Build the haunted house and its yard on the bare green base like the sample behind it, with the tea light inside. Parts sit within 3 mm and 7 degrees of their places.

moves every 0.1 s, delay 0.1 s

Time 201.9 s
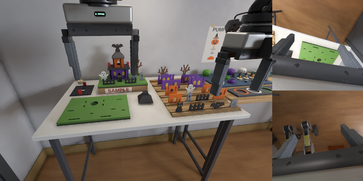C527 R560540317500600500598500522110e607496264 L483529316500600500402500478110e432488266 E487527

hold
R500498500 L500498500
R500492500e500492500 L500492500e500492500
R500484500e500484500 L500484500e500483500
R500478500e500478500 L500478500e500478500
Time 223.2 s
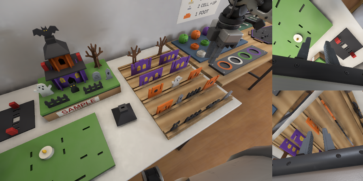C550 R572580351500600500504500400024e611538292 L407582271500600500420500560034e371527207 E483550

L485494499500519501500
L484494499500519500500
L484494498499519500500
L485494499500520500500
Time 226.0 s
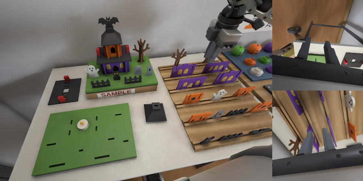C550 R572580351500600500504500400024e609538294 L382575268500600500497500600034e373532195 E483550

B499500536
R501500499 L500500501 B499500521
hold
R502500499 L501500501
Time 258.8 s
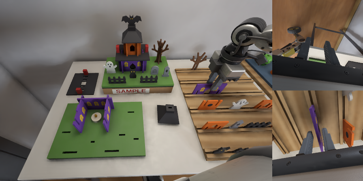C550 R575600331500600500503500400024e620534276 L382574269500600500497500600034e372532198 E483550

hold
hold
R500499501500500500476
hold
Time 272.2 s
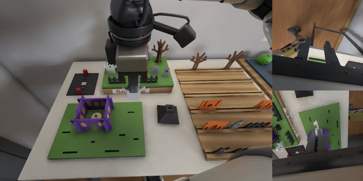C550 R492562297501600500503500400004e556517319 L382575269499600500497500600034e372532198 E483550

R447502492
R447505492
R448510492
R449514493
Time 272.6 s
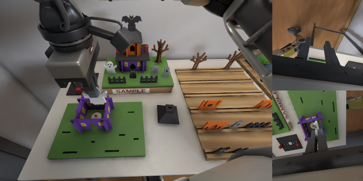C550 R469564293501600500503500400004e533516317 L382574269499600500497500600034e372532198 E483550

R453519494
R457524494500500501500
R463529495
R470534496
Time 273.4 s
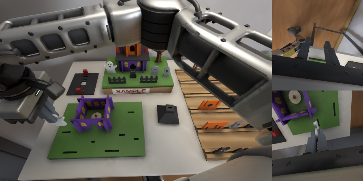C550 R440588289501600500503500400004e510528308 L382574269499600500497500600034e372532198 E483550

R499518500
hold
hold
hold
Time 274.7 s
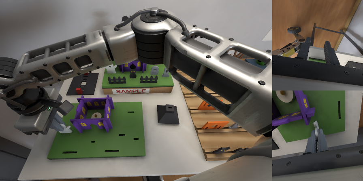C550 R440600289500600500503500400004e508535308 L382575269500600500497500600034e372532198 E483550

hold
hold
R500501500500500500520
hold
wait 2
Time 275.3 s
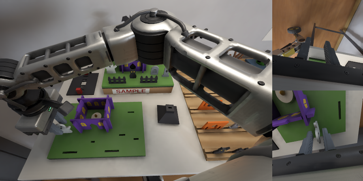C550 R440601289500600500503500400024e508535307 L382575269500600500497500600034e372532198 E483550

hold
hold
hold
R501485501
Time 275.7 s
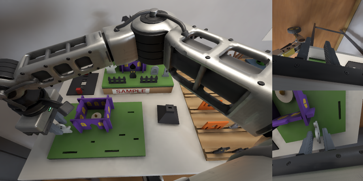C550 R440601289500600500503500400024e508535307 L382574269500600500497500600034e372532198 E483550

R504471502
R514465507
R525466512
R536470517
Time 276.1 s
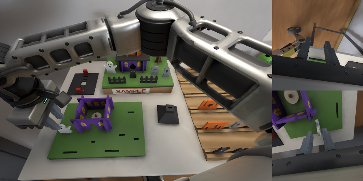C550 R444589291500600500503500400024e515528311 L382575269500600500497500600034e373532198 E483550

R544477520
R548483522
R550487524
R550490524
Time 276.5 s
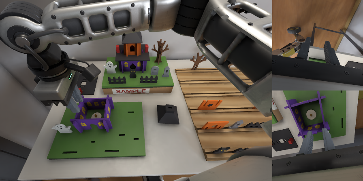C550 R463579300500600500503500400024e535523319 L382575269500600500497500600034e372532198 E483550

R551493524
R551495524
R551497524
R551498524
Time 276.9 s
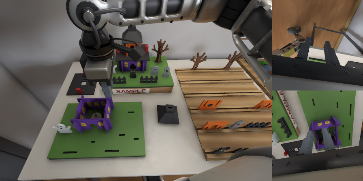C550 R485576310500600500503500400024e559523320 L382575269500600500497500600034e372532198 E483550

R551498524
R551498524e550499486
R551498524
R551497524
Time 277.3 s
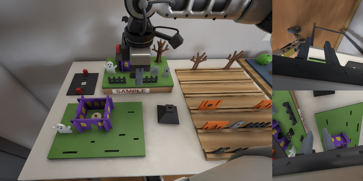C550 R507575320500600500503500400024e582524314 L382575269500600500497500600034e372532198 E483550

R551498524
R550498524
R550498524
R551498524
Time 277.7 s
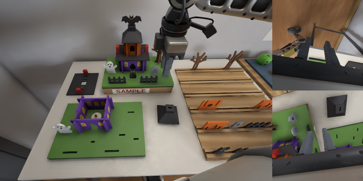C550 R526575329500600500503500400024e595526307 L382575269500600500497500600034e372532198 E483550

R551498524
R551497524
R551498524
R551498524e514500484
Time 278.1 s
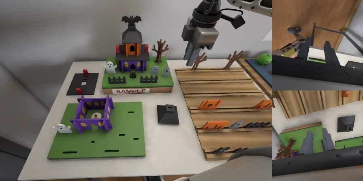C550 R551573341500600500503500400024e608529296 L382575269500600500497500600034e372532198 E483550

R550498524e511498486
R551498524
R551498524
R551497524
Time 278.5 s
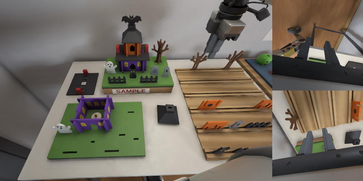C550 R574572352500600500503500400024e611528291 L382574269500600500497500600034e373531198 E483550

R550498524
R550498525
R550499525
R550503525
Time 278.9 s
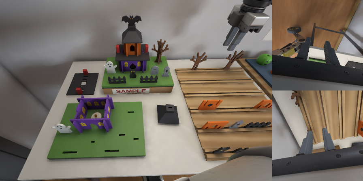C550 R596571362499600499503499400024e610528293 L382574269500600500497500600034e372532198 E483550

R547507523
R536514518
R523519512
R511514507
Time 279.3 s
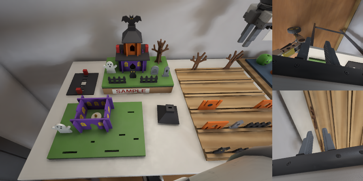C550 R614576370499600499502499400024e604529300 L382574269500600500497500600034e372532198 E483550

hold
hold
hold
R499509500
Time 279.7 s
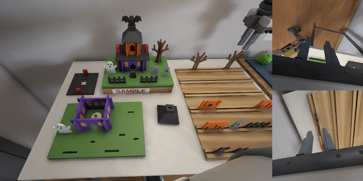C550 R615578371500600500503500400024e603529300 L382574269500600500497500600034e373532198 E483550

R499519500
R500524500
R500524500
R500522500
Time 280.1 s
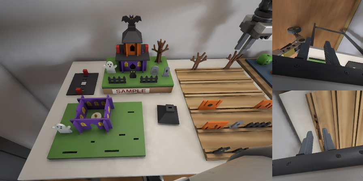C550 R615586371500600500503500400024e604533300 L382574269500600500497500600034e372532198 E483550

R500519500
R500512500
hold
hold
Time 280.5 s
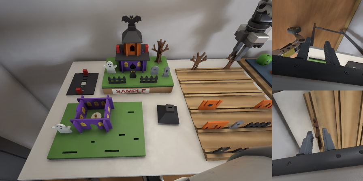C550 R615593371500600500503500400024e604534300 L382574269500600500497500600034e372532198 E483550

R500499500500500500476
hold
hold
hold
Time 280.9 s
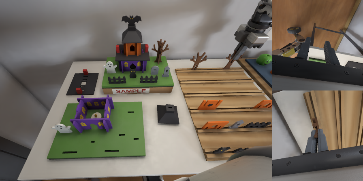C550 R615593371500600500503500400005e604534300 L382574269500600500497500600034e372532198 E483550

hold
hold
R499491499
R497481498
R487473493
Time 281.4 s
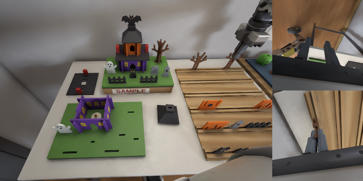C550 R615589371500600500503500400005e604533300 L382574269500600500497500600034e372531198 E483550

R476472487e513488486
R465477481
R457484477
R454490476
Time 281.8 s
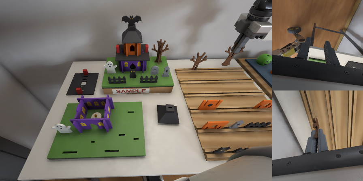C550 R601579363501600500503500400005e611530292 L382574269500600500497500600034e372532198 E483550

R453494476
R452497475
R451498475
R451499475
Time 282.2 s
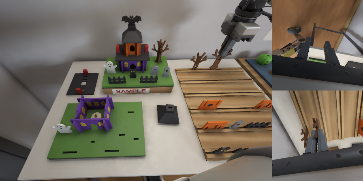C550 R580577353501600500503500400005e613530289 L382574269500600500497500600034e372531198 E483550

R451500475
R452500475
R452500475e492495510
R452499476
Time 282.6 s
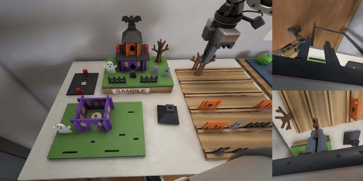C550 R560577342501600500503500400005e611530292 L382574269500600500497500600034e372531198 E483550

R452499476
R452500475
R453499475
R453499475
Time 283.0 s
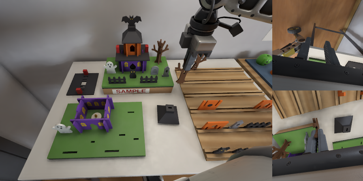C550 R539577331501600500503500400005e603528300 L382575269500600500497500600034e372532198 E483550

R452499475e473493523
R452500476
R452501476
R453504475
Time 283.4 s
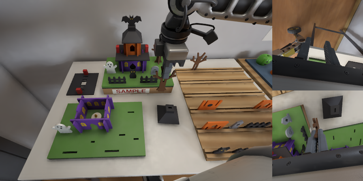C550 R518577321501600500503500400005e589526311 L382575269500600500497500600034e372532198 E483550

R454506476
R455512477
R459517479
R471522485e471507509
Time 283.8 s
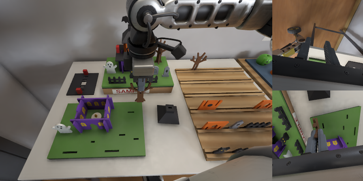C550 R501580312501600500503500400005e575526317 L382575269499600500497500600034e372532198 E483550

R484523491e482506504
R494515497e493505502
Le500499500
hold
